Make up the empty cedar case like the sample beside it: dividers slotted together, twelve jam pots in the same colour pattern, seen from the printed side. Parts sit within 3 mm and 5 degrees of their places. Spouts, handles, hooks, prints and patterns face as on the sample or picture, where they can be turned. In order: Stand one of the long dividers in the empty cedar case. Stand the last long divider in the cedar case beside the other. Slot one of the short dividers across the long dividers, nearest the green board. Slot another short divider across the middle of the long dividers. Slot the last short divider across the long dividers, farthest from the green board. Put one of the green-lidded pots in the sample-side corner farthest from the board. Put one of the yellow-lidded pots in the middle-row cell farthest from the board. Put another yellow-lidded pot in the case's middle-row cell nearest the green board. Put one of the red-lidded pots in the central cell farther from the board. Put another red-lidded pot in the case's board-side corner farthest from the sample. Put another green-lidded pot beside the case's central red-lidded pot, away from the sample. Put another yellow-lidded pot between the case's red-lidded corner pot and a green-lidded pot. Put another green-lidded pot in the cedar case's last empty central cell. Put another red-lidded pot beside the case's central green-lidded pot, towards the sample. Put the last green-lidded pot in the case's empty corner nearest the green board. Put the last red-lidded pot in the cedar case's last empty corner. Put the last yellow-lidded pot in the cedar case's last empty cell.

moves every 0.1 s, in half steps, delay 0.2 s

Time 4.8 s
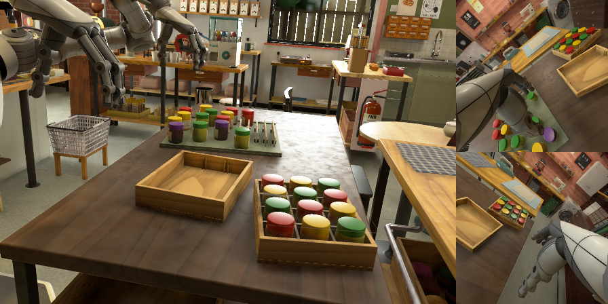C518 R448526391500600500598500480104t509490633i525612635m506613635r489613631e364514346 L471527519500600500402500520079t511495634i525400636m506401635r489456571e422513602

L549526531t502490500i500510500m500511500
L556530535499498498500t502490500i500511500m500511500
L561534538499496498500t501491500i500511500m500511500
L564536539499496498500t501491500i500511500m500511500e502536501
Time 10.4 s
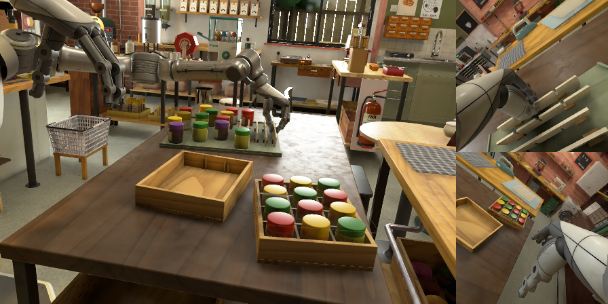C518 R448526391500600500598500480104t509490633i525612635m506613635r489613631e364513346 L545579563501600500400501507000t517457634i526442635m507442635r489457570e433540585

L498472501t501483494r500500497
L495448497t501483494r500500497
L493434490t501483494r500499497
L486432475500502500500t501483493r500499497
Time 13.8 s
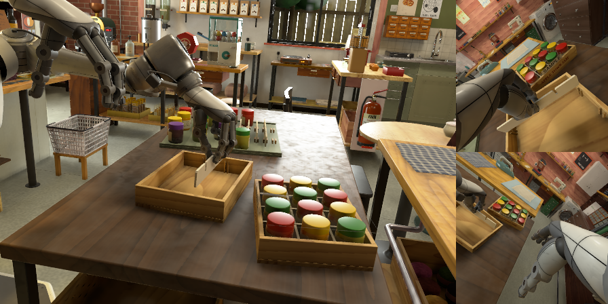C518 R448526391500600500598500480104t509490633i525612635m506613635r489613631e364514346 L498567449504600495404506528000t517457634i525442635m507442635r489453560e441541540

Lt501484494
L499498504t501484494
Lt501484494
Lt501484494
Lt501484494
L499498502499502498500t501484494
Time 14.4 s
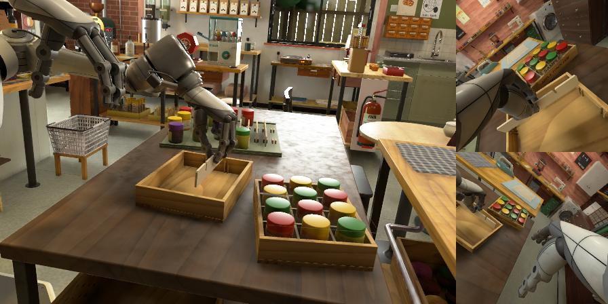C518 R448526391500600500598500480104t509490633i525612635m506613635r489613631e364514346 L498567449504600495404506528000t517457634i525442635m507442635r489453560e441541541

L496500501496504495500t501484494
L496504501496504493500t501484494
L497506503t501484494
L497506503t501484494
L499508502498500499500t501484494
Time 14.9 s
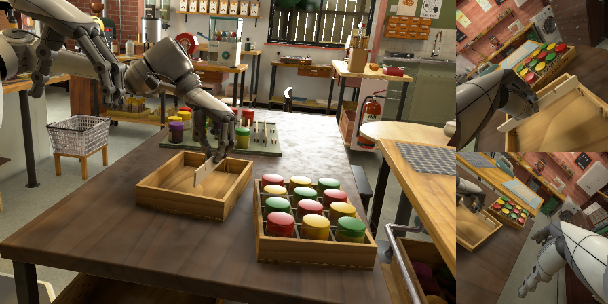C518 R448526391500600500598500480104t509490633i525612635m506613635r489613631e364514346 L498568449507600493405509530000t517457634i525442635m507442635r489453560e441543542

L499508502t501484494
L499506504500500500500t501484494
L499504504504500499500t501484494e502492493
L498504501506500498500t501484494
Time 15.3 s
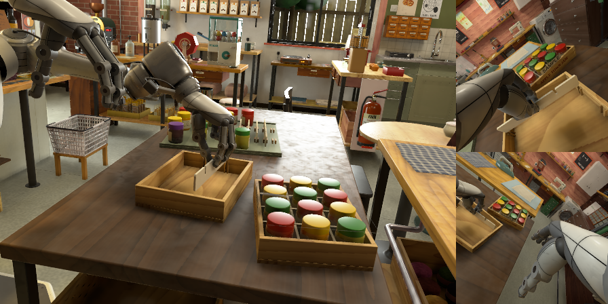C518 R448526391500600500598500480104t509490633i525612635m506613635r489613631e364514346 L498570449508599492405510530000t517457634i525442635m507442635r489453560e440545543

L498506501506500498500t501484494
L496510501t501484494
L496514501t501484494
L498518501t501484494
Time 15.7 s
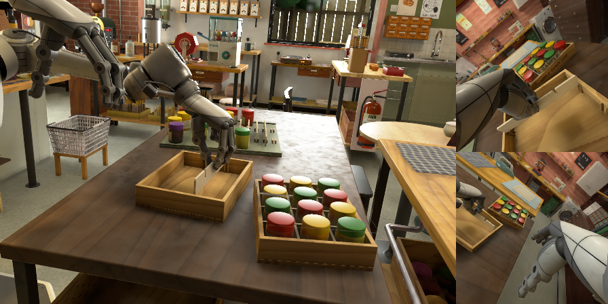C518 R448526391500600500598500480104t509490633i525612635m506613635r489613631e364514346 L498571449509600496405510530000t517457634i525442635m507442635r489453560e441543542

L499520502t501484494
L499520502t501484494
L499518502t501484494
L499516502t501484494
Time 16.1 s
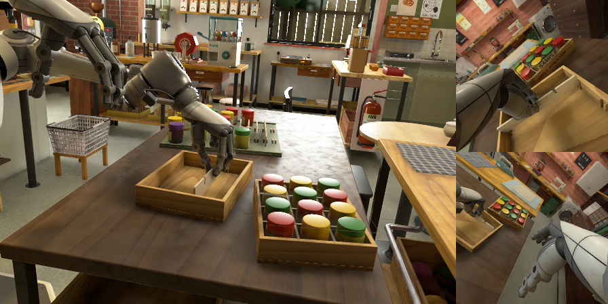C518 R448526391500600500598500480104t509490633i525612635m506613635r489613631e364514346 L498575449509600496405510531000t517457634i525442635m507442635r489453560e440546542

L497510503t501484494
L497506503t501484494
L499502502t501484494
Lt501484494
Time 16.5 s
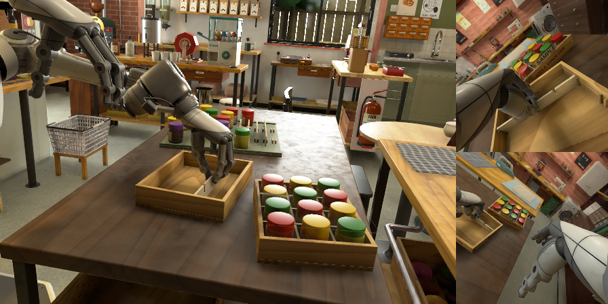C518 R448526391500600500598500480104t509490633i525612635m506613635r489613631e364514346 L498579449509600496405510531000t517457634i525442635m507442635r489453560e440548542

Lt501484494
Lt500484494
Lt500484494
Lt500492497i499504498m499504498
Lt500499500i500501500m500501500
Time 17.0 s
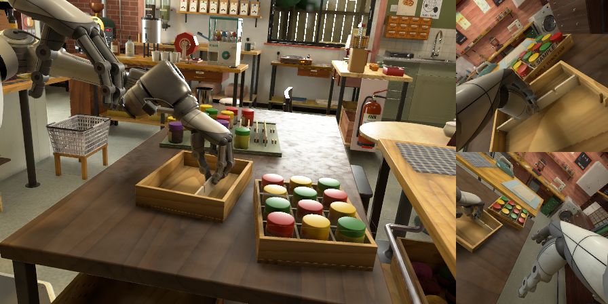C518 R448526391500600500598500480104t509490633i525612635m506613635r489613631e364514346 L498579449509600496405510531000t517457634i525442635m507442635r489453560e440548542

Lt500501500i500499500m500499500
hold
Lt500501500i500499500m500499500
Li500499500m500499500
Lt500503500i500496500m500496500
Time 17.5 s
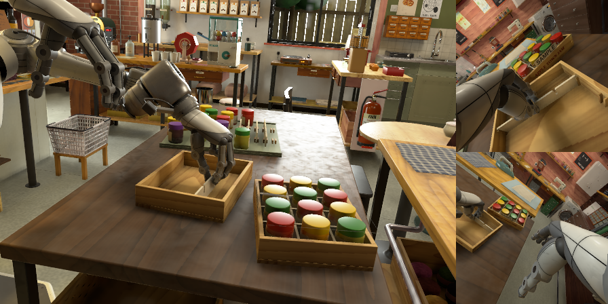C518 R448526391500600500598500480104t509490633i525612635m506613635r489613631e364514346 L498579449509600496405510531002t517458634i525440635m507441635r489453560e440548542

Lt499503500i500497500
Lr500501502
Lr500502505
L498492501r500501506
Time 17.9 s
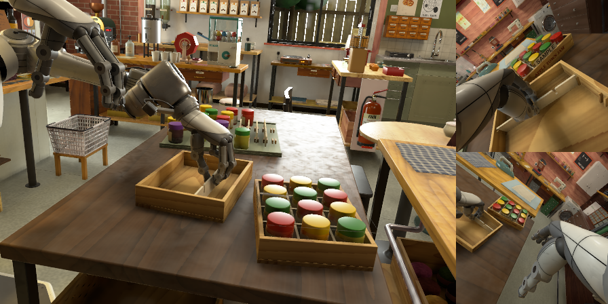C518 R448526391500600500598500480104t509490633i525612635m506613635r489613631e364514346 L498580449509600496405510531008t517461634i525437635m507437635r489453560e440549542

L498482501r500501506
L499466504r500501505
L502446512t500501500m499500500r500502504
L506442525r500501503
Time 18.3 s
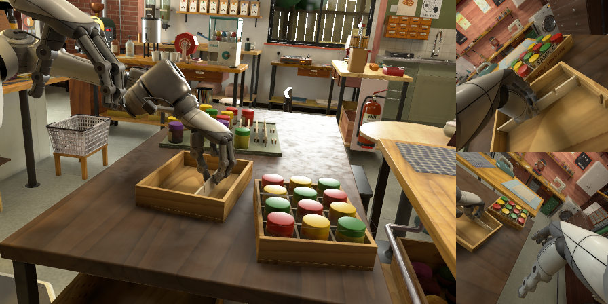C518 R448526391500600500598500480104t509490633i525612635m506613635r489613631e364514346 L498578449509600496405510531009t516462634i525437636m507437635r489455567e440548542

L513450542500498500500e506470525
L521468563e504478543
L526484582500496500500
L533496597500496500500
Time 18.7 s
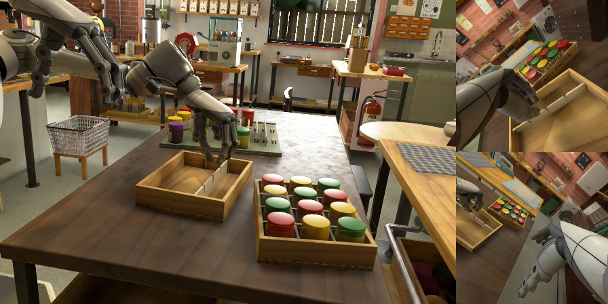C518 R448526391500600500598500480104t509490633i525612635m506613635r489613631e364514346 L500568454509599496405510530010t516463634i525437636m507436635r489457571e441542546

L537498602501496502500
L535498602501494502500
L535498602501492502500e490496564
L535498604501492502500e487494562
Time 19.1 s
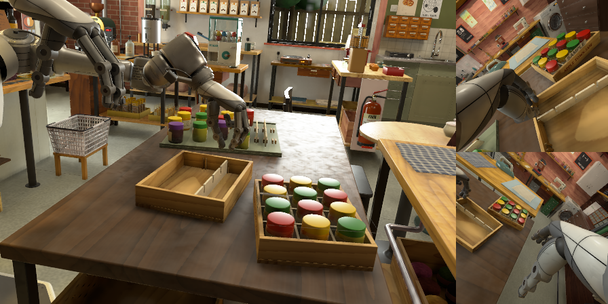C518 R448526391500600500598500480104t509490633i525612635m506613635r489613631e364514346 L506566473509600497404510527010t516463634i525437636m506436635r489456571e440541560

L535498604501492502500e486494558
L535498602502492501500e484496553
L537498602501492502500e485492548
L537498602500492500500
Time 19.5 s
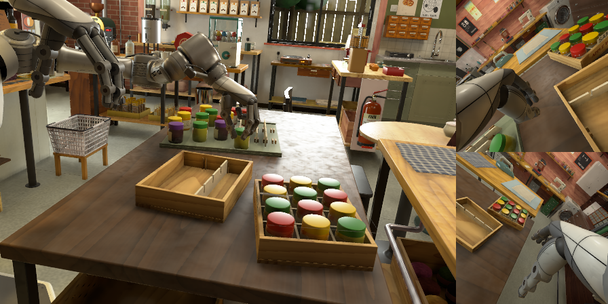C518 R448526391500600500598500480104t509490633i525612635m506613635r489613631e364514346 L514566495508600497403508522010t516463634i525437636m506436635r489456571e437540574

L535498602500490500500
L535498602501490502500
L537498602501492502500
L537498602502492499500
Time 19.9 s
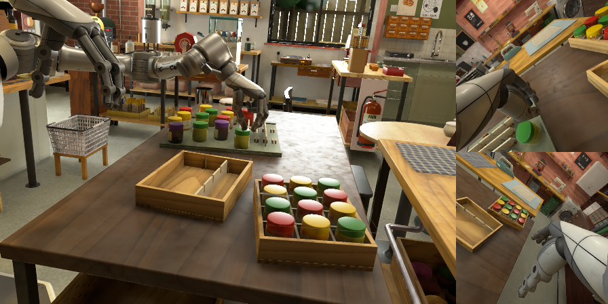C518 R448526391500600500598500480104t509490633i525612635m506613635r489613631e364514346 L521566517507600498402507516010t516463634i525437636m506436635r489456571e433539585

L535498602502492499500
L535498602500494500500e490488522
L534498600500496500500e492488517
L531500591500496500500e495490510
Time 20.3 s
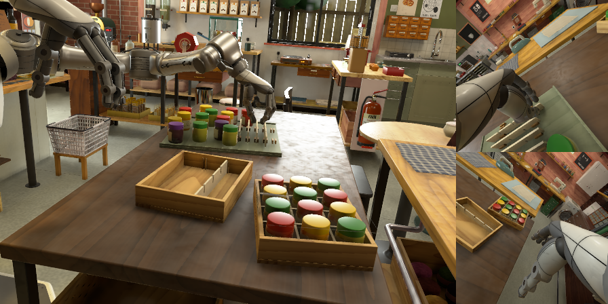C518 R448526391500600500598500480104t509490633i525612635m506613635r489613631e364514346 L529566538506600499401506510010t516463634i525437636m506436635r489456571e430538592

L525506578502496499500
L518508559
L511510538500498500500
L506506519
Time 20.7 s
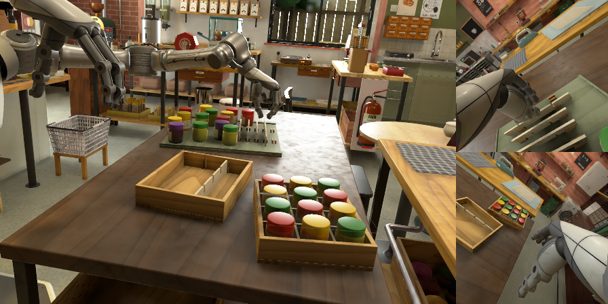C518 R448526391500600500598500480104t509490633i525612635m506613635r489613631e364514346 L536567558505600499400505507010t516463634i525437636m506436635r489456571e428535596

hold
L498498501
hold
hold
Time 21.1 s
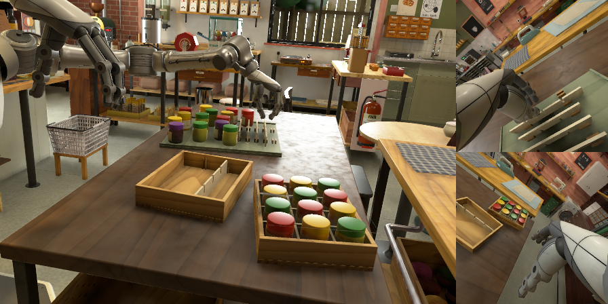C518 R448526391500600500598500480104t509490633i525612635m506613635r489613631e364514346 L538568564505600499400505507010t516463634i525437636m506436635r489456571e428536596

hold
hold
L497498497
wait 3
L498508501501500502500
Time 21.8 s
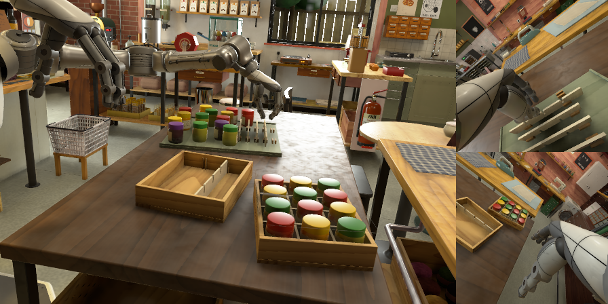C518 R448526391500600500598500480104t509490633i525612635m506613635r489613631e364514346 L538568563505600499400505507010t516463634i525437636m506436635r489456571e428536596

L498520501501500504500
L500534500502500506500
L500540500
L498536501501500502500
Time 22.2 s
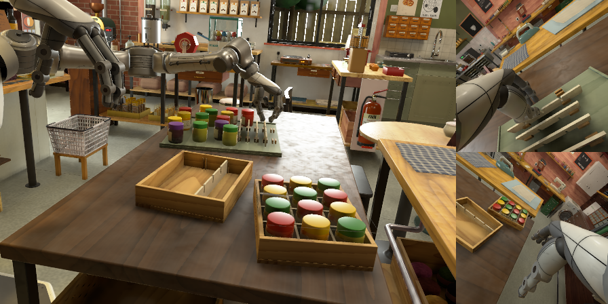C518 R448526391500600500598500480104t509490633i525612635m506613635r489613631e364514346 L538572563503600500400503507010t516463634i525437636m506436635r489456571e428536595

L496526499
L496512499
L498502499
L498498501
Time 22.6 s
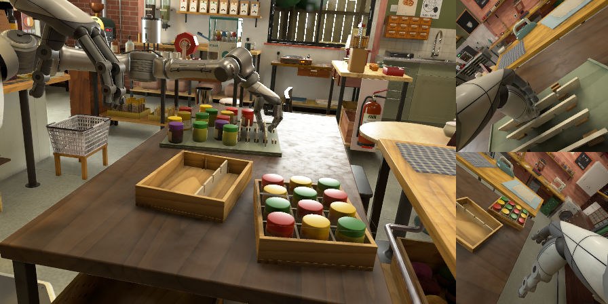C518 R448526391500600500598500480104t509490633i525612635m506613635r489613631e364514346 L538579563501600500400501507010t516463634i525437636m506436635r489456571e428540594

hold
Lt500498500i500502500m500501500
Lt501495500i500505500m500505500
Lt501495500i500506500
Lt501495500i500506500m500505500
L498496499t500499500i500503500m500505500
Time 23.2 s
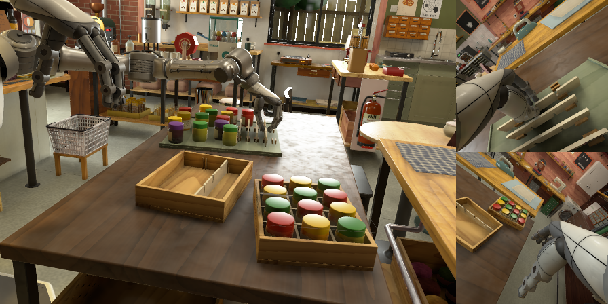C518 R448526391500600500598500480104t509490633i525612635m506613635r489613631e364514346 L538579563502600500400502507007t517461634i525439636m506438635r489456571e428540594

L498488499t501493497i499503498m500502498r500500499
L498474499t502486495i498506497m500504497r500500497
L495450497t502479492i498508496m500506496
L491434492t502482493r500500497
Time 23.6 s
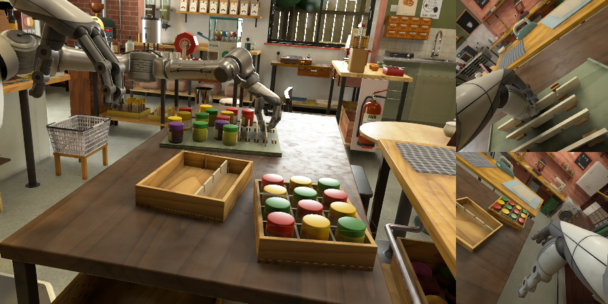C518 R448526391500600500598500480104t509490633i525612635m506613635r489613631e364514346 L538578563501600500400501507001t517460635i526443636m507443636r489456571e428540594

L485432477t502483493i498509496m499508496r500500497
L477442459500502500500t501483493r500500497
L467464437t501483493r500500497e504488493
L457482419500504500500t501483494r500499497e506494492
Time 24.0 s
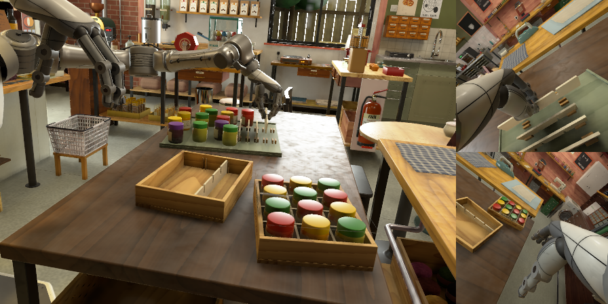C518 R448526391500600500598500480104t509490633i525612635m506613635r489613631e364514346 L537567561502600500400502507000t517457634i526442635m507442635r489456567e429535594

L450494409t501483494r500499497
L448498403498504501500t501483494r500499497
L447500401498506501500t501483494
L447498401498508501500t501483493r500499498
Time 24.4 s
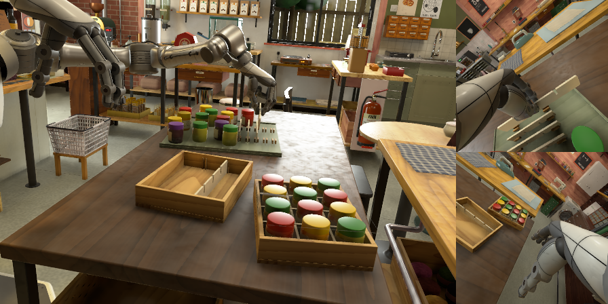C518 R448526391500600500598500480104t509490633i525612635m506613635r489613631e364514346 L529562544502600500400502509000t517457634i525442635m507442635r489455563e429533594

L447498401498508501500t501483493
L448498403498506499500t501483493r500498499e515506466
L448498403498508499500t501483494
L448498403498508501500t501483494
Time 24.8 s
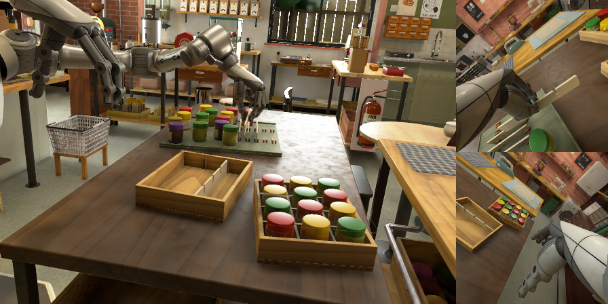C518 R448526391500600500598500480104t509490633i525612635m506613635r489613631e364514346 L518562523503600499401503513000t517457634i525442635m507442635r489454560e431536589

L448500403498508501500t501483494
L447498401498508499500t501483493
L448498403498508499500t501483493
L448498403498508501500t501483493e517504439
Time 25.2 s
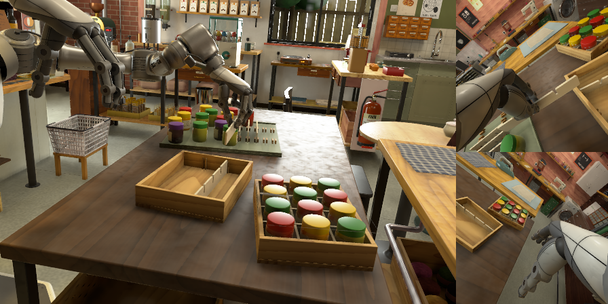C518 R448526391500600500598500480104t509490633i525612635m506613635r489613631e364513346 L508562502504600498402504519000t517457634i525442635m507442635r489453560e435538581

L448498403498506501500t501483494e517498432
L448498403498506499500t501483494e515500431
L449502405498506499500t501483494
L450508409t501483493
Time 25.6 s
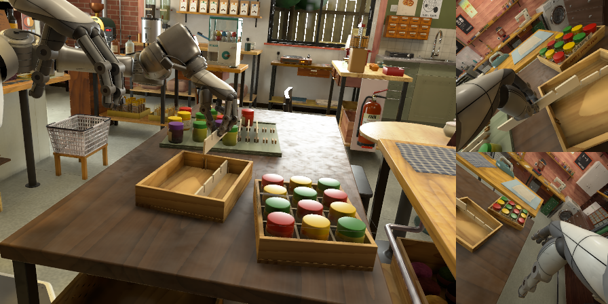C518 R448526391500600500598500480104t509490633i525612635m506613635r489613631e364514346 L498562480504600497403505524000t517457634i525442635m507442635r489453560e439538568

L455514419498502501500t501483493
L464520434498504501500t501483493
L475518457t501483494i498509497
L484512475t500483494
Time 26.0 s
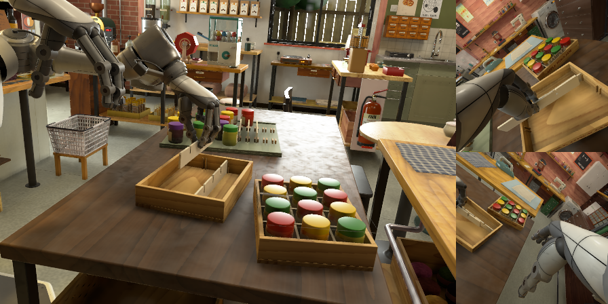C518 R448526391500600500598500480104t509490633i525612635m506613635r489613631e364514346 L488564460504600496404505526000t517457634i525442635m507442635r489453560e441540553

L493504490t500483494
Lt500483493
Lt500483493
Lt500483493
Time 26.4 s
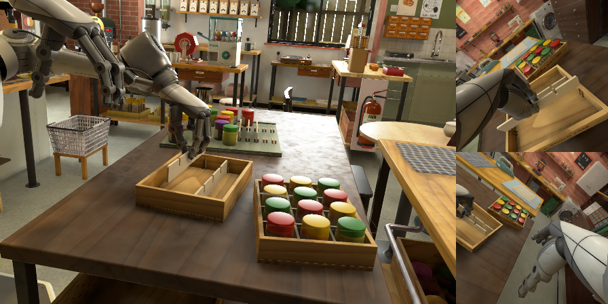C518 R448526391500600500598500480104t509490633i525612635m506613635r489613631e364514346 L484567453504600495404505528000t517457634i525442636m507442635r489453560e441542548

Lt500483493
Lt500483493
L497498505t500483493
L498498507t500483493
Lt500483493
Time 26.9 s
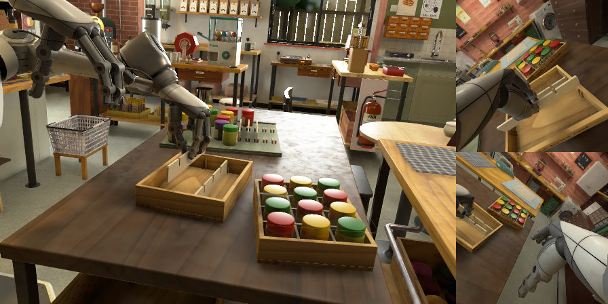C518 R448526391500600500598500480104t509490633i525612635m506613635r489613631e364514346 L484567453504600495404505528000t517457634i525442636m507442635r489453560e441542547

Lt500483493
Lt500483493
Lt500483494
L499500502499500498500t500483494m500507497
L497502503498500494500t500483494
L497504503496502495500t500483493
